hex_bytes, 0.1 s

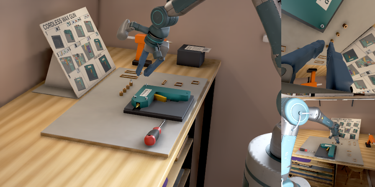R 24 535 1694, -30 92 26, -95 -30 -3, 12. Base. Camera 628, 2 35 94, 100 -5 0

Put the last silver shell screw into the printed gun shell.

77A85786385479E94EDD5800800800
